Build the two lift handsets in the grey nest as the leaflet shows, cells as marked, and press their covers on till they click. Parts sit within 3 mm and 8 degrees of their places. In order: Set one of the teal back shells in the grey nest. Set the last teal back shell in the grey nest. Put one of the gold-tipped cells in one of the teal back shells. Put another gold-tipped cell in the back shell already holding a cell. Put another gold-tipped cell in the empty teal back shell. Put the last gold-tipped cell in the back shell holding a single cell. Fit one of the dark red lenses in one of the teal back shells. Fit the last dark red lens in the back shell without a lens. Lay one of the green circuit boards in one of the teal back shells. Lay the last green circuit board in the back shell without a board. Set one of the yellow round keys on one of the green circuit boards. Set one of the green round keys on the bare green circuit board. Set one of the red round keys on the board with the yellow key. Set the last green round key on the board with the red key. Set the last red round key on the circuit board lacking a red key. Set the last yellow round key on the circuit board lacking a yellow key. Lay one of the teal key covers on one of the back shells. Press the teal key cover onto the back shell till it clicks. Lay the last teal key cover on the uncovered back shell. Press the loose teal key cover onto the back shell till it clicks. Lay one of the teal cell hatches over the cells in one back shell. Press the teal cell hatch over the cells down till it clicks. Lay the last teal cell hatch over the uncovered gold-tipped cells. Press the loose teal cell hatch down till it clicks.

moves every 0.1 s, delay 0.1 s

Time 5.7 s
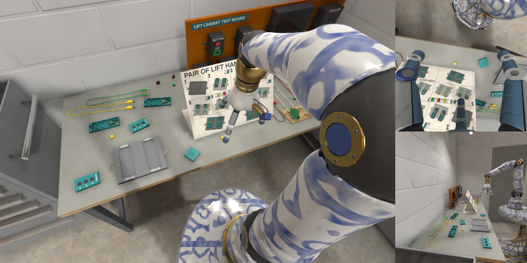C555 R534620345500600500400500501142t500418647i571541647m429541647e538530269

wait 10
B502503505
B508511518
B516521535
B522530550
B527537561
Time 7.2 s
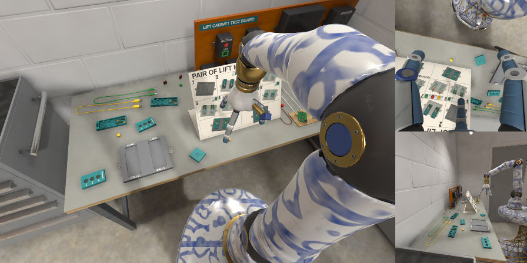C555 R534620345500600500400500501142t500418647i571541647m429541647e538530269

B529541567
B529542568
B526539563
B523532554
B517523539
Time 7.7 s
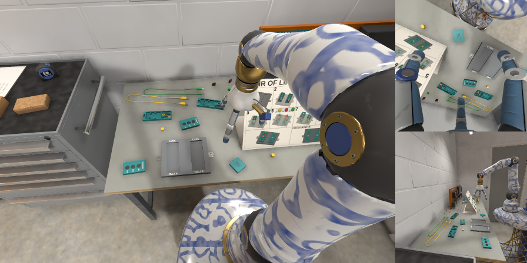C555 R534620345500600500400500501142t500418647i571541647m429541647e539530269

B510513522
hold
hold
hold
hold
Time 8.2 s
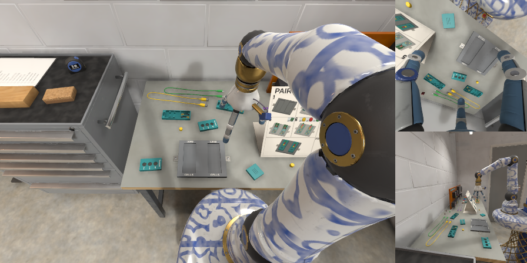C555 R534620345500600500400500501142t500418647i571541647m429541647e538530269

hold
hold
R500503505t500503500i498499500m502499500
R499507511500499500500t500508500i493496500m507496500
R499514522t500512500i490494500m510494500
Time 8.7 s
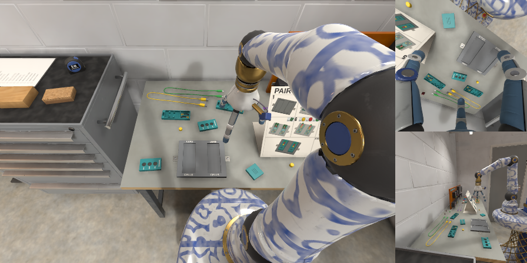C555 R534621346500600500400500501142t500419647i570541647m430541647e538530270

R499520531500498500500t500510500i491495500m509495500
R499525539500496500500t500508500i491495500m509495500
R501528542501496500500t500506500i491495500m509495500
R503529544501495500500t500505500i491495500m509495500
R505529545501495501500t500506500i491495500m509495500
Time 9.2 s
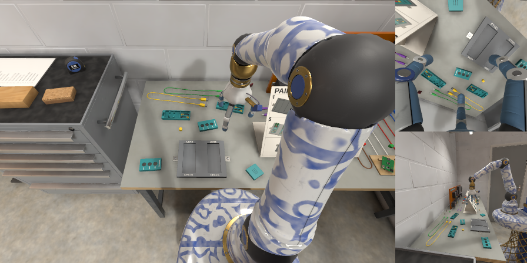C555 R534632363500600499400500496113t500434647i556532647m444532647e538534290

R507529545501495501500t500507500i492496500m508496500
R508529545501495500500t500507500i497498500m503498500
R509530545501494500500t500508500i497498500m503498500
R509530545501494500500t500505500i489493499m511493499
R510529544502495500500t500498500i499499500m501499500
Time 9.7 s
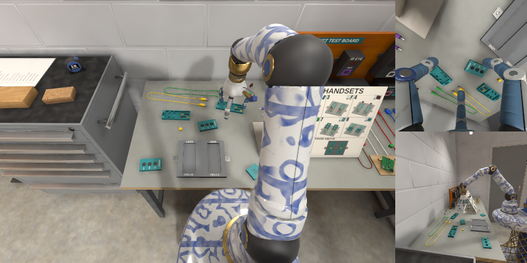C555 R538647387500600499401500486092t500445647i546527647m454527647e540548315

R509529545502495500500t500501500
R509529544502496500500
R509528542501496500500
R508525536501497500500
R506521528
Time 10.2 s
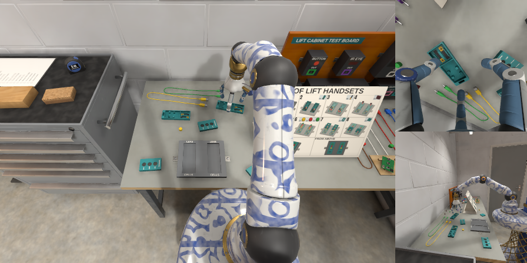C555 R543663409500600499403500477088t500447647i545526647m455526647e543571334

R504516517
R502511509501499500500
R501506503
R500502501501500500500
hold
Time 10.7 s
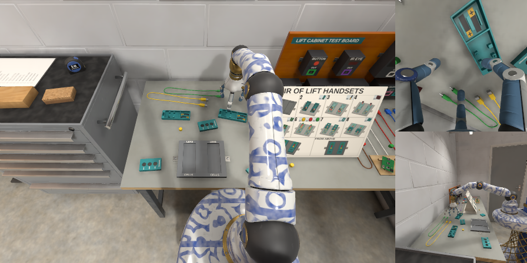C555 R545671418500600499403500475088t500448647i545526647m455526647e544584340

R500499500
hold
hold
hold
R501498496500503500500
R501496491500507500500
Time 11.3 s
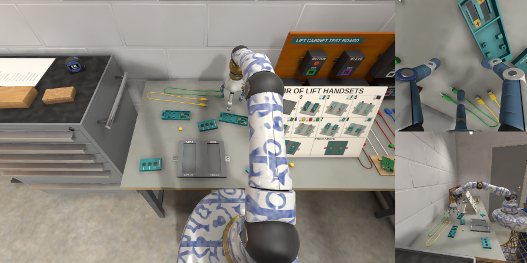C555 R545671418500600500403500475088t500448647i545526647m455526647e544584340

R501496484500516500500
R501497478500524500500
R502498474499531500500
R503499473499536500500
R503500474499537500500
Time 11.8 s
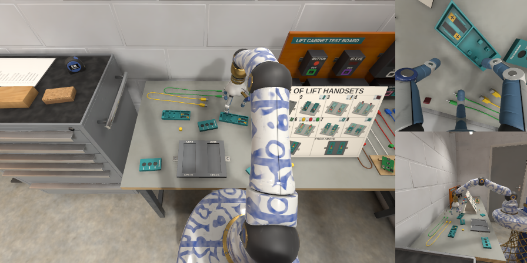C555 R545669409500600500400500509088t500448647i545526647m455526647e543573335

R502500474499535500500
R502501475499530500500e488483488
R502502478499524500500e489487490
R502504485499515499500e495493494
R502505492500508499500e498498498
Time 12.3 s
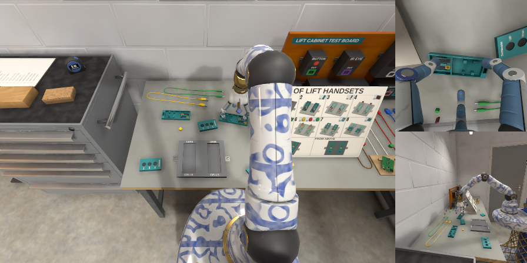C555 R547670396499600500423499563088t500448647i545526647m455526647e538562329

R501504496
hold
hold
hold
hold
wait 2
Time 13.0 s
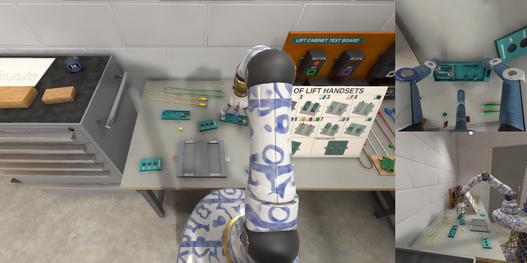C555 R547671393500600500427500569088t500448647i545526647m455526647e537561328

R500503501
R500506501
R499510500
R499511500500499501500
R500510500
R501507500t500502500i498499500m502499500
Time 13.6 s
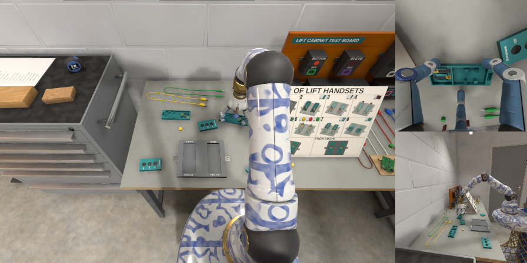C555 R547675394500600500427500568088t500448647i545526647m455526647e538563329

Rt500508500i493496500m507496500
Rt500511495i490494495m510494495
Rt500512492i490494492m510494492
Rt500508494i495497497m505497497
Rt500503503i495499502m506497502
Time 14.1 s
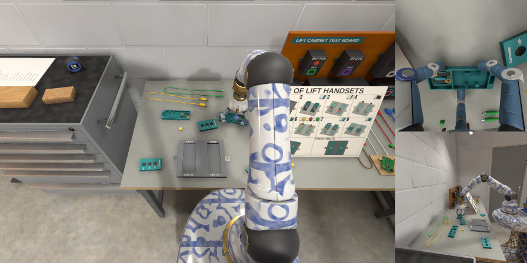C555 R547677394500600500427499568068t500458643i537520643m462522643e538564330

Rt500504505i492498503m511493502
Rt500505503i489496500m514491499
R500499500t500506500i490497499
R500494500t500507497i490498497m514493496
R499488498500501500500t500507498m513493497
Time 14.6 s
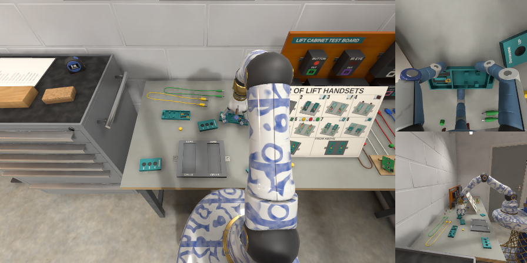C555 R547677394500600500427499568065t500460646i534518645m462521646e538564330

R493484488499506500500i491500498
R486483476499512500500
R479488464500522499500
R475495457500531499500
R474499455499536500500t500505499i491501499
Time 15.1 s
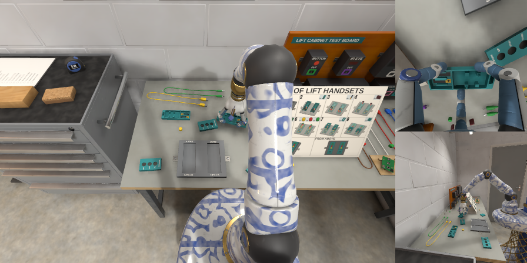C555 R541670385500600500441500580064t500461645i533518644m462522645e533556322

R475499456498538501500
R475499456498540500500
R475499456499540500500
R475499456499538500500
R475500457499535500500i492496498
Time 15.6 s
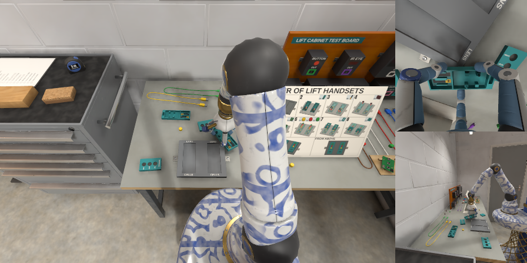C555 R527670361499600500507500600064t500461645i533518645m462522645e522546308

R478500462499527500500
R483500469499519500500
R489501479499511500500
R493503489499506500500t500506499i495501499m512491497
R497502495
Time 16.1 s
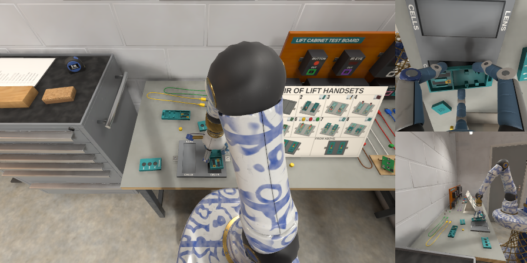C555 R517670343499600500549500587061t500461645i531514644m463522645e516541297

hold
Ri495503499m511490497
hold
hold
R500500500
hold
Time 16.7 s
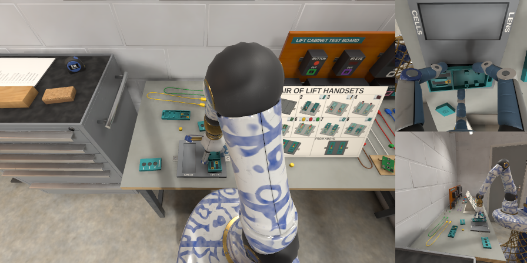C555 R516671342499600499551501586061t500462645i530515644m462522645e516541297

Rt500506498i495503499m511489497
hold
hold
R500500500502500501500
R501501501504501502500
R501501501505501503500t500505499i496499499m514493497
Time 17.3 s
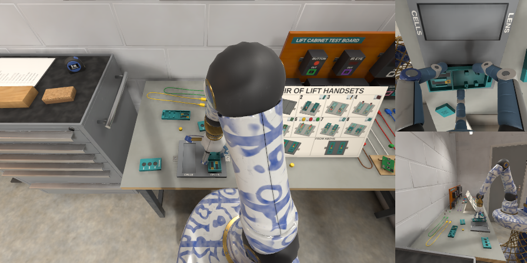C555 R516671342498600501551500586061t500462645i530516644m462521645e516540297

R501501501506501504500
R501501501505501503500
R501502500
R500503500i494501499m511490497
R500504500
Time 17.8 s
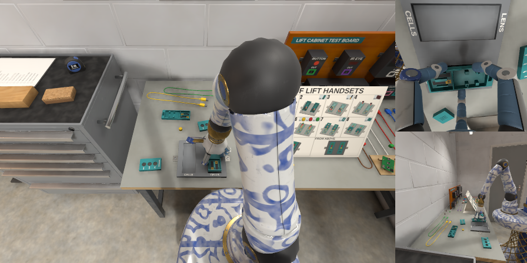C555 R516672343494599508553496585060t500462645i531514644m463523645e520539297

R500503500
R500502500
R500502500
R500499500i494503499
hold
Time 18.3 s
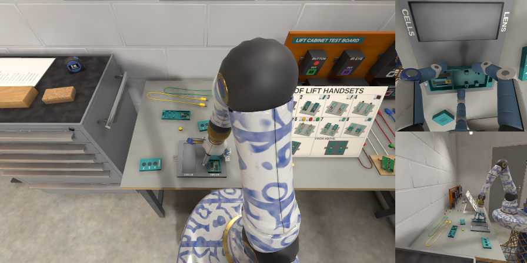C555 R516673343494599509553496585060t500461645i530514644m463522645e520540298

hold
hold
Rm511490497
hold
R500499500
R500497500
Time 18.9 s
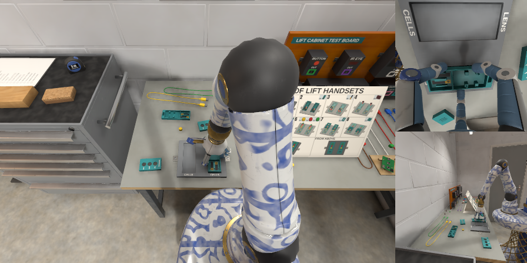C555 R516673343494599508553496585060t500462645i529515644m462521645e520540298

R500495500
R500495500i496500499m514493497
R501496500
hold
hold
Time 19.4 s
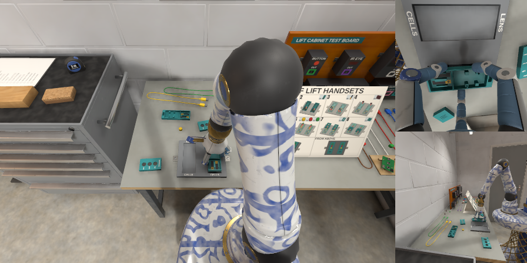C555 R516671343494599508553496585060t500462645i530514644m462522645e520539296

Ri494501499m512491497
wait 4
R500501500
R500503500500501500500i494502498m511490497
R500504500
R500505499
R500504499
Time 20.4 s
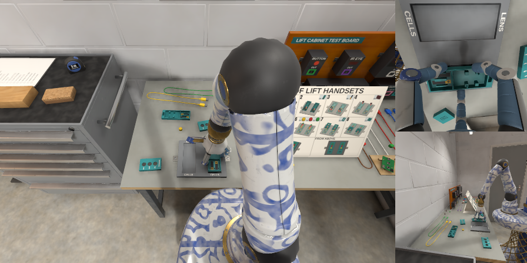C555 R516672343494599508553496584060t500462645i530514643m462522645e520539297

R500503500
R500502500
R500499500
R500499500
hold
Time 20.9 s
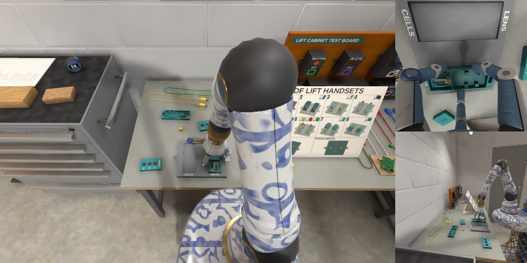C555 R516673343494599508553496584060t500462645i529514643m462521645e520540298

hold
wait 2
R500497500
R500495500i495503500
R500494500
R501495500
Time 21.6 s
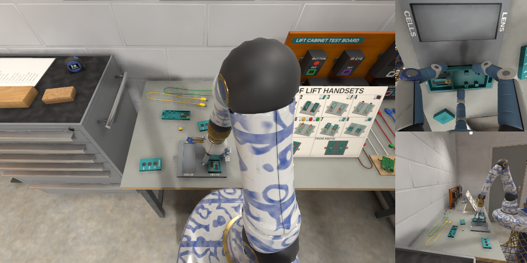C555 R516672343494599508554496584060t500462645i529515643m462522645e520539297

R501497500
hold
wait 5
R500501500
R499503500500498500500
R499504500
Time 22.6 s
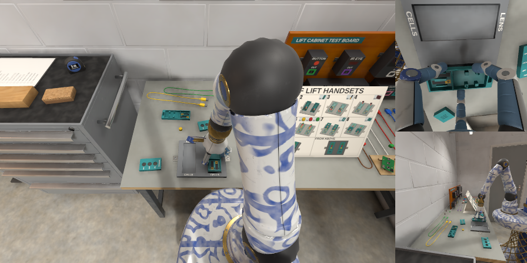C555 R516671343494599508554496584060t500462645i529515643m462522645e520539296

R500504500
R501504500
R500503500
R500502500
R500502500
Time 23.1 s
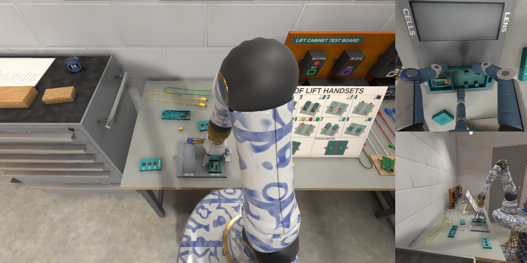C555 R516673343494599508552496585060t500462645i529515643m462522645e520540298

R500502500
R500502500
R500500500
hold
hold
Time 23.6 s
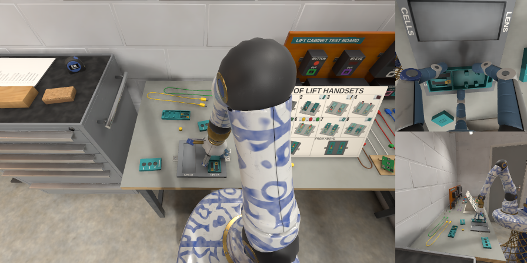C555 R516674343494599508552496585060t500462645i529515643m462522645e520540299

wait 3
Rt500504499i496502499m508493498
R500499500t500501500i499501500m502498500
Rt500499501i501500501m500500501
Rt500498502i502501503m499500502
Rt500498501m499501501
Rt500498501i502501502m498501501
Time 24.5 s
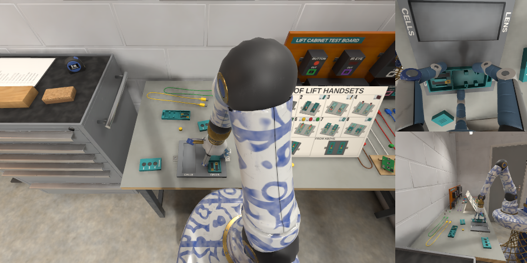C555 R516674343494599508552496585063t500460646i530515645m460522646e520540299

Rt500496500i503502500m496502500
Ri502501500
Rt500498500m495503501
hold
Rt500501500
Rm496502501
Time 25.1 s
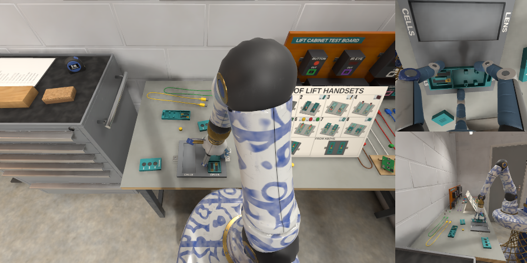C555 R516674343494599508552496585070t500456647i533517646m458524646e520540298

hold
hold
Rm496502500
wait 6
Rm498501501
hold
hold
hold
hold
hold
Rm499501500
hold
hold
Rm499501501
hold
hold
hold
hold
hold
Rm499500500
hold
hold
hold
hold
hold
Rm500500501
hold
hold
hold
hold
hold
Rm500501500
Rm500500499
hold
hold
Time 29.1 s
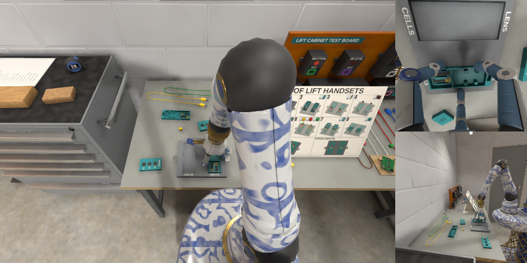C555 R516674343495600508552496585071t500457647i533517646m457525646e520540298

R499499500
Rm501500501
R500497500t500499500i503502500
R500492500t500497500i505504500
R498488503500499500500t500496500i507506500
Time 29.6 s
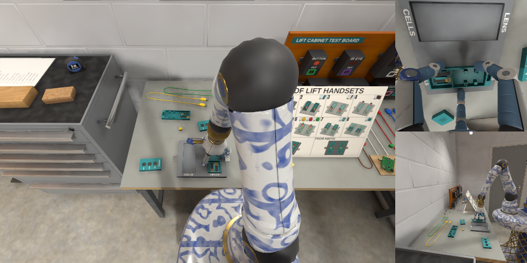C555 R516673343494599508552496585072t500456647i535518646m457525647e520540298

R490487515500497500500t500493500i509507500m498501500
R482488529500495499500t500494500
R475493539499493498500
R471498544499491498500i502502500
R469501547499489499500t500499500
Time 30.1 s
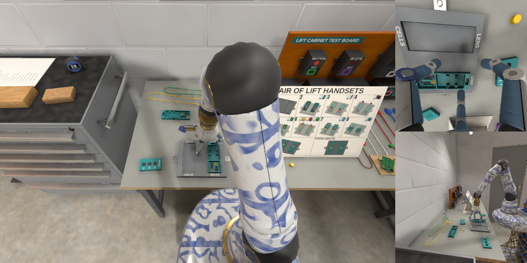C555 R508667356495600507544496589086t500449647i544525646m455526647e516541298

R469501547499488499500
R470500546499487498500
R469500546499486498500
R470500547499487499500
R471501547499488499500
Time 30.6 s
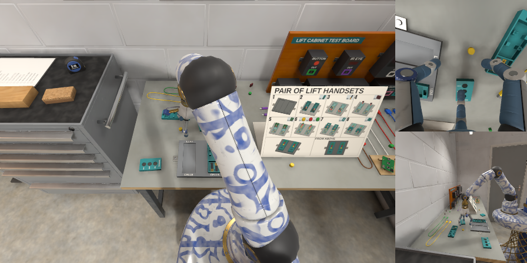C555 R492667381498600502522498598087t500448647i544526646m455526647e506555313

R470501547499489499500
R471501545500490500500
R476503539500493501500
R482507530500495501500
R490510517
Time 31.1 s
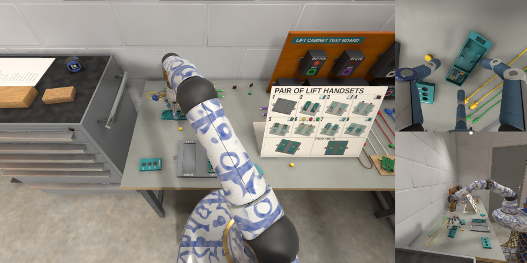C555 R478668403500600499505501600087t500448647i544526646m455526647e501578328

R496510507
R499505501
R500502500
hold
hold
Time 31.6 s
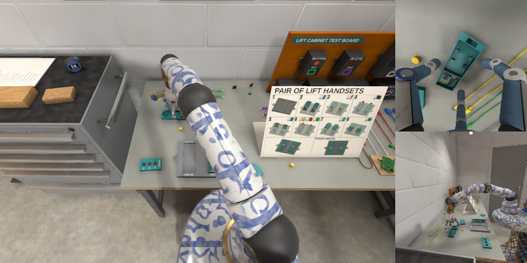C555 R476672406500600500503500600087t500448647i544526646m455526647e501586332

R500499500
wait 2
R500500500
R500505499
R501510499
R501511499
R500510499t500503500i497498500m502499500
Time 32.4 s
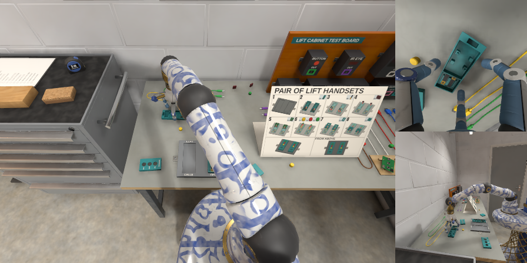C555 R476674406500600500503500600087t500448647i544526646m455526647e501587332

R500506499t500508499i493495499m507496499
R500502500t500512495i489494494m510494495
Rt500512492i489494491m510494492
Rt500506498i496498500m504498500
Rt500505502i496496502m506496502
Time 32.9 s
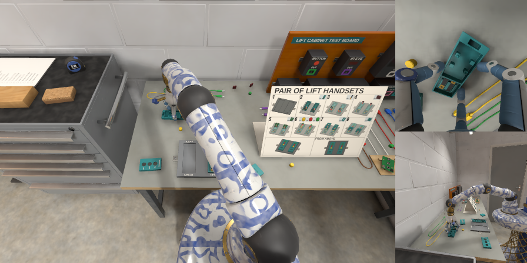C555 R476676405500600500503500600066t500458642i534521641m464521642e501588332

Rt500508502i493494502m509494502
Ri492494500
R500501500t500510497i492494497m508494497
R500496499t500510497
R501489498
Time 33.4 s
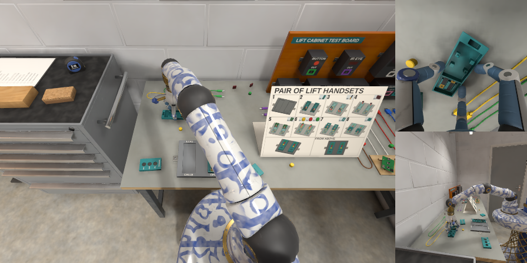C555 R476676406499600500503500600059t500458645i529520643m470520644e501588332

R503480491500504499500i497494498
R506474481500509500500
R510480466500518500500
R515490455500528500500e493454466
R517497450499535500500
